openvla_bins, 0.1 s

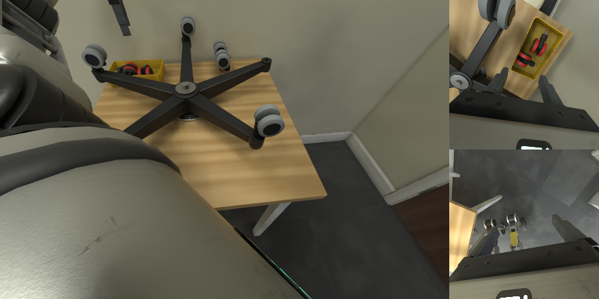R 432 105 97, 0 58 81, 73 56 -40, 110. L -295 -368 513, -4 59 81, -32 -77 54, 64. Base. Head 43 54. Camera 389, 0 -58 -81

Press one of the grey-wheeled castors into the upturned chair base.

128 128 128 128 128 128 255 135 126 120 129 128 123 148 128 128 128 128 128
